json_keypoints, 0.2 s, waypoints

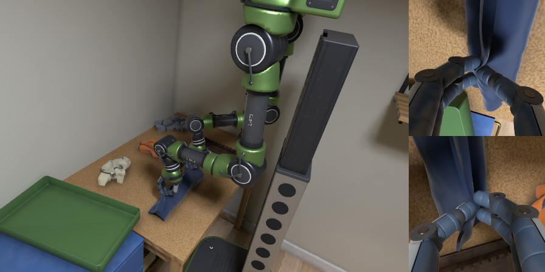R 329 -44 104, 28 -4 -96, 95 -13 28, 0, tips 0 -9 146, 12 5 147, -12 6 147. L 351 166 94, 26 -4 -96, -95 13 -27, 0, tips 0 8 146, 12 -5 147, -12 -6 147. Base. Camera -36 956 939, 25 -81 -52, -92 -37 13
{"right": {"points": [295.2, -39.7, 219.1, 319.0, -42.7, 101.1, 338.0, -45.3, 106.7], "thumb": [0.0, -8.7, 146.0], "index": [11.5, 4.9, 147.4], "middle": [-11.5, 6.0, 147.2]}, "left": {"points": [319.1, 170.8, 209.6, 341.2, 166.9, 91.3, 360.2, 164.2, 96.6], "thumb": [0.0, 8.1, 146.2], "index": [11.5, -4.8, 147.2], "middle": [-11.5, -6.1, 147.4]}, "base": [0.0, 0.0, 0.000]}

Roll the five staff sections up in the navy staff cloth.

{"right": {"points": [311.6, -41.6, 210.5, 330.1, -43.5, 91.5, 349.3, -46.2, 96.2], "thumb": [0.0, 16.7, 131.8], "index": [11.5, -15.2, 136.7], "middle": [-11.5, -13.9, 136.6]}, "left": {"points": [334.5, 169.3, 200.7, 352.2, 166.0, 81.6, 371.5, 163.3, 86.3], "thumb": [0.0, -18.3, 131.0], "index": [11.5, 14.8, 136.7], "middle": [-11.5, 13.2, 137.1]}, "base": [0.1, 0.1, 0.000]}
